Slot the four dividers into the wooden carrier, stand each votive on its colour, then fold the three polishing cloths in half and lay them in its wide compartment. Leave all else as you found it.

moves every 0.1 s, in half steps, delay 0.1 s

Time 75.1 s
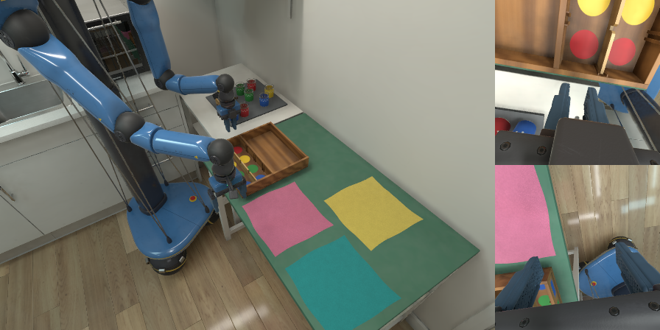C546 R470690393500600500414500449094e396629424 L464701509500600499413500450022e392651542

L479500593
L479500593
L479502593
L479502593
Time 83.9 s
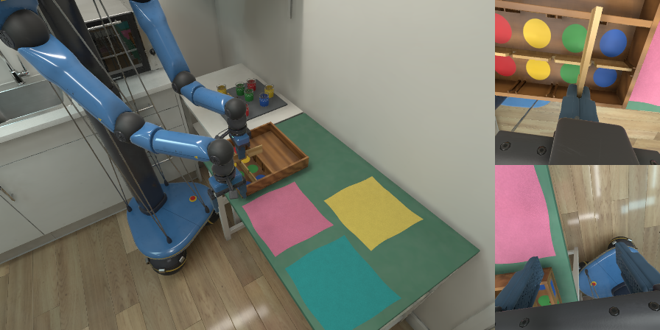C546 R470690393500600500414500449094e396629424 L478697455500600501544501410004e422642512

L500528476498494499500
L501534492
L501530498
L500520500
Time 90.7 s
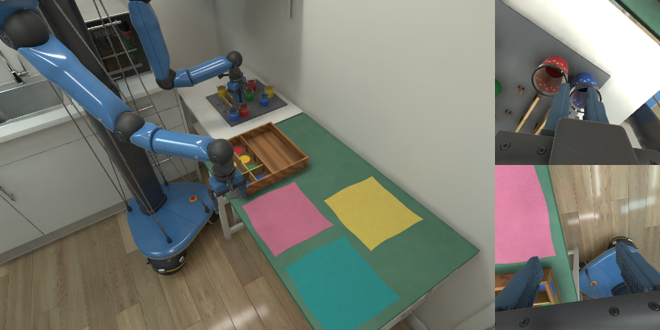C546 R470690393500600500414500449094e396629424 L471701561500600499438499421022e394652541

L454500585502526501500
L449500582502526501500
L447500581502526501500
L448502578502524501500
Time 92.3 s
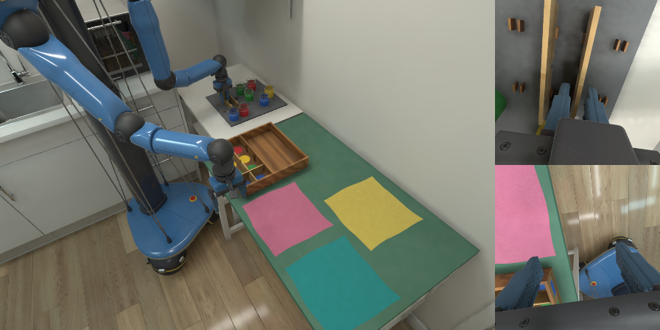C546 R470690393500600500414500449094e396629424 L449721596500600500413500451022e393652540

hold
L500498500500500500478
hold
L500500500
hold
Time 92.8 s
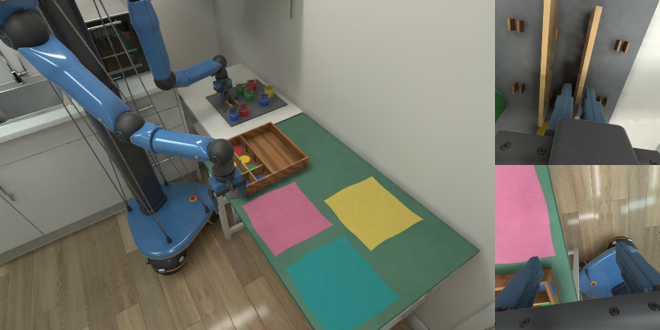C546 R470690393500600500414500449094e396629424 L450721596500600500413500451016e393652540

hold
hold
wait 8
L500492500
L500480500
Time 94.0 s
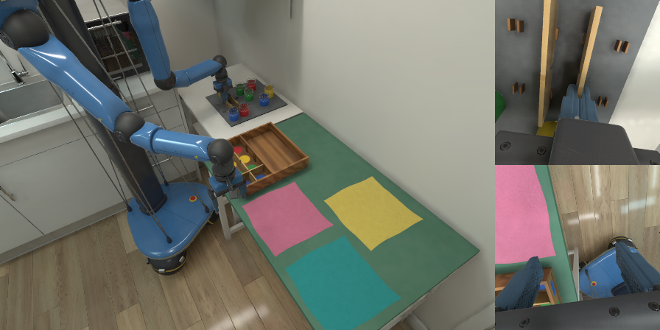C546 R470690393500600500414500449094e396629424 L450721596500600500413500451004e393652541

L500464500
L500452500
L498446499
L498444499500500500500
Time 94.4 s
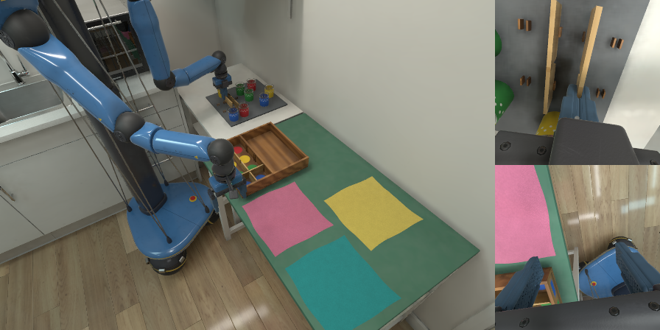C546 R470690393500600500414500449094e396629424 L450714596500600500413500451004e393652540

L500444500
L502444496
L508452486500494500500
L518464473500488500500
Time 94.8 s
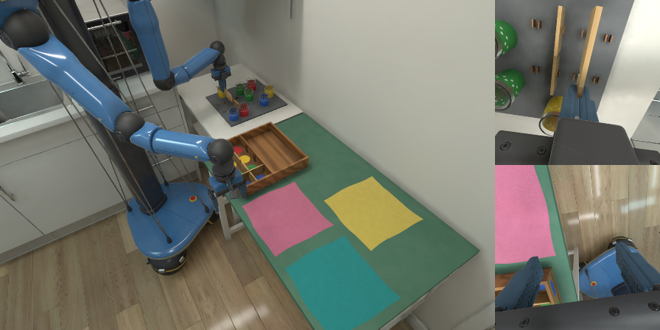C546 R470690393500600500414500449094e396629424 L450703596500600500413501451004e392652540

L533480451500478500500
L546492431500470500500
L552498422498466499500
L553500419498464499500
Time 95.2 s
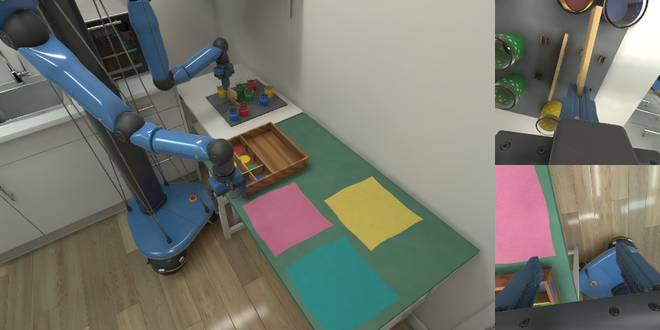C546 R470690393500600500414500449094e396629424 L457696585500600501422501438004e392651540

L550500415498464499500
L545500413498466499500
L535500411498466499500
L528500407498464499500
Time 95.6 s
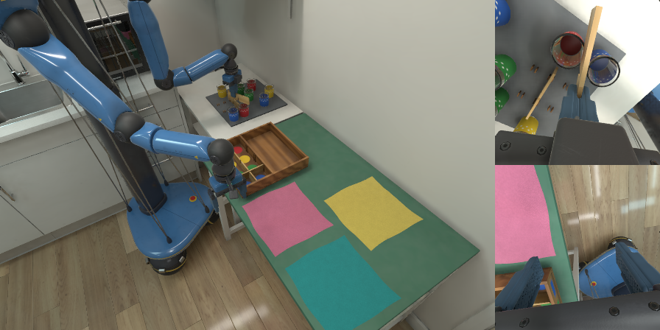C546 R470690393500600500414500448094e396629424 L468696567500600501441501419004e393652541

L522500405498464499500
L516500404498466499500
L508500403498468499500
L501500402498470499500
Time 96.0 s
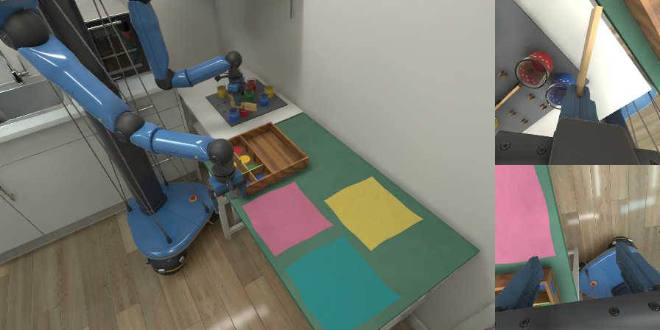C546 R470690393500600500414500449094e396629424 L472696549500600501462501408004e394652541

L497500403498470499500
L495500402497470501500
L495500402497470501500
L495500402498470499500
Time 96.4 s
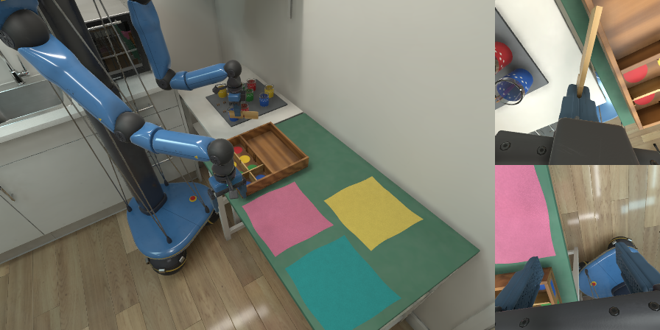C546 R470690393500600500414500448094e396629424 L473696524500600501487501401004e396651540

L494500404498470499500
L494500404497468501500
L495500402497468501500
L495500402498470499500
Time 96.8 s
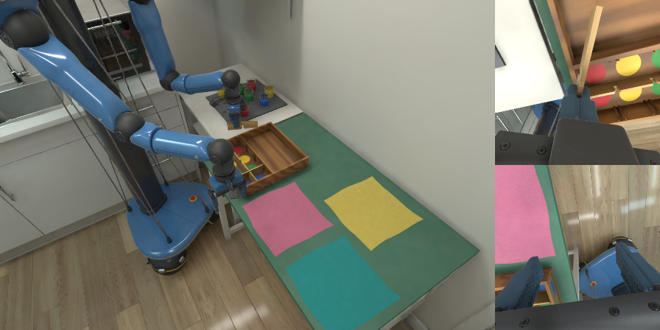C546 R470690393500600500414500448094e396629424 L472696503500600501511501401004e401651537

L495500402498470499500
L497500403498470499500
L497500407498472499500
L497502413497474501500
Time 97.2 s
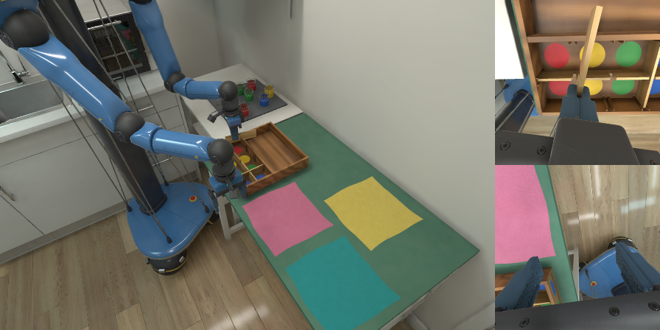C546 R470690393500600500414500449094e396629424 L471696482501600501533500406004e408650530

L496508430499478502500
L498516451500484500500
L499528473498492499500
L500536489
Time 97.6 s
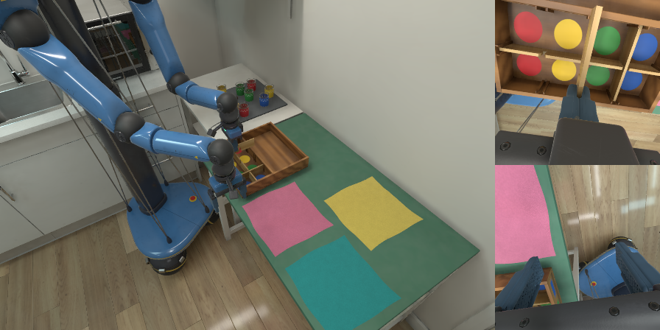C546 R470690393500600500414500449094e396629424 L470698466500600501548501412004e413647522

L499532497
L500522500
L499510502
L500502500
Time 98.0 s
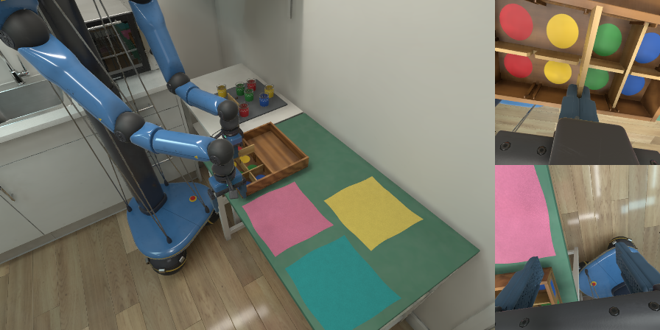C546 R470690393500600500414500448094e396629424 L470705465500600500549500413004e413647521

hold
hold
L500504500
L500512500
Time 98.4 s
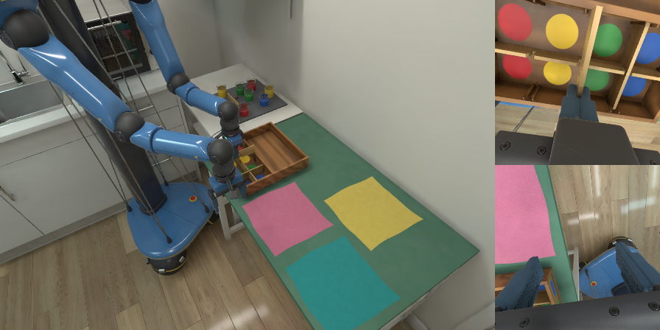C546 R470690393500600500414500449094e396629424 L470705465500600500549500413004e413647521

L498516499
L498516499
L500516500
L499518502
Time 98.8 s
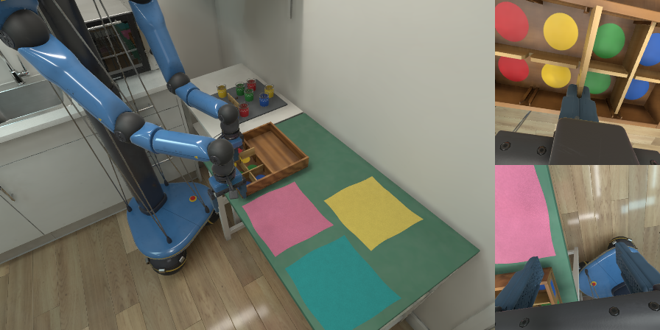C546 R470690393500600500414500449094e396629424 L470709464500600500549500413004e413647521

L499518502
L500518500
L500518500
L500518500
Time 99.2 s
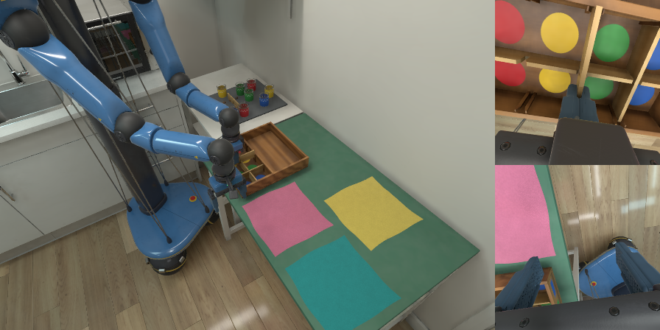C546 R470690393500600500414500449094e396629424 L470713465500600500549500413004e413647521

L500518500
L500516500
L499518502
L500518500
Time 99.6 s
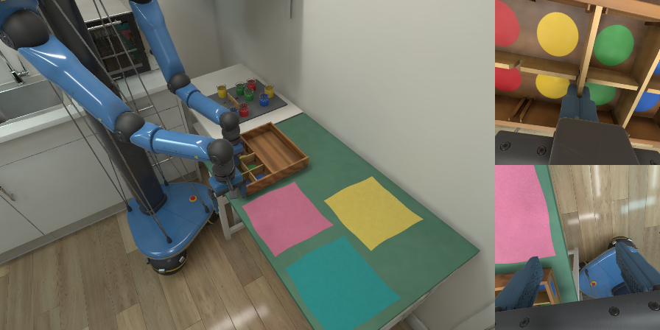C546 R470690393500600500414500449094e396629424 L470717465500600500549500413004e414647521

L500516500
L498512499
hold
hold
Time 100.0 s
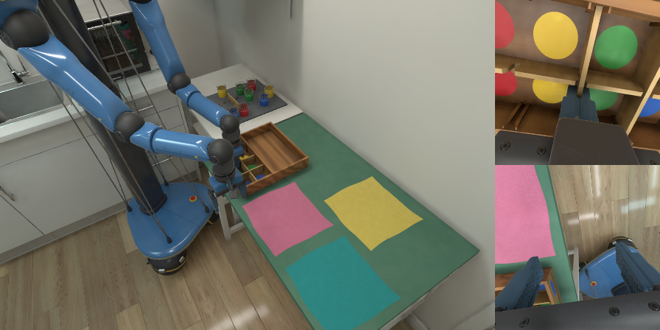C546 R470690393500600500414500448094e396629424 L470720465501600500549500413004e414647520

hold
L499506502500500500518
hold
hold
hold
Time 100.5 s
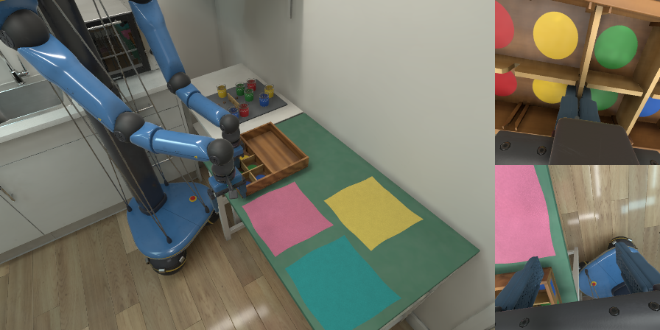C546 R470690393500600500414500449094e396629424 L470720465501600500549500413014e414647520

hold
hold
L498498499
hold
hold
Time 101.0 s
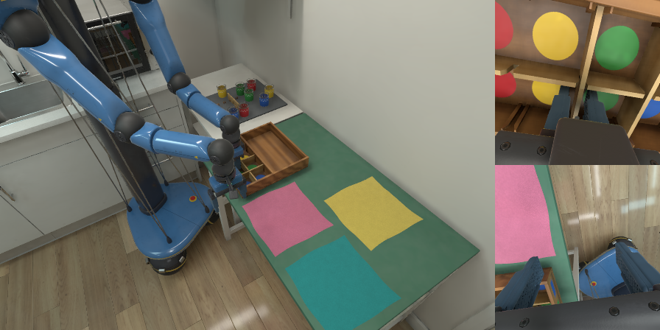C546 R470690393500600500414500449094e396629424 L470721465501600500549500413022e414647520

hold
L500492500
L500480500
L499464502
